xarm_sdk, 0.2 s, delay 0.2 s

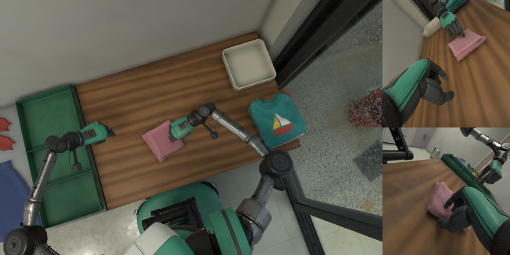R 455 -143 24, -7 27 -96, -19 94 28, 17, tips 15 24 124, 15 68 126, 6 43 75, -10 40 66, -21 39 60. L 539 131 94, 1 -9 -100, -17 98 -9, 18, tips 15 -24 125, 15 -70 126, 6 -43 75, -10 -41 66, -21 -39 60. Base. Camera 301 -155 1164, 16 -5 -99, -32 -95 0
right.set_servo_cartesian([455.5, -142.8, 23.6, 163.7, -0.8, -168.2])
right.set_gripper_position(149)
right.move_thumb(15.3, 23.7, 124.4)
right.move_index(14.8, 67.8, 125.9)
right.move_middle(6.4, 43.1, 74.6)
right.move_ring(-9.6, 39.9, 65.8)
right.move_little(-21.3, 39.5, 59.7)
left.set_servo_cartesian([538.8, 130.7, 94.0, -174.7, -0.5, -170.0])
left.set_gripper_position(161)
left.move_thumb(14.9, -23.6, 124.6)
left.move_index(15.2, -70.1, 125.8)
left.move_middle(6.3, -43.5, 74.8)
left.move_ring(-9.7, -40.7, 66.2)
left.move_little(-21.4, -39.4, 59.6)
base.move(0.0, 0.0, 0.0)

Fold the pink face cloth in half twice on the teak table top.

right.set_servo_cartesian([454.1, -136.2, 23.4, 157.1, -0.9, -168.1])
right.set_gripper_position(0)
right.move_thumb(14.9, 30.6, 124.5)
right.move_index(16.1, 56.8, 125.6)
right.move_middle(6.4, 43.1, 74.8)
right.move_ring(-9.7, 39.9, 65.7)
right.move_little(-21.1, 39.5, 59.9)
left.set_servo_cartesian([538.8, 130.7, 94.1, -174.7, -0.5, -170.0])
left.move_thumb(14.8, -23.4, 124.7)
left.move_index(14.9, -70.0, 125.9)
left.move_middle(6.2, -44.3, 74.4)
left.move_ring(-9.8, -40.8, 66.2)
left.move_little(-21.2, -39.4, 59.6)
base.move(0.0, 0.2, 0.0)
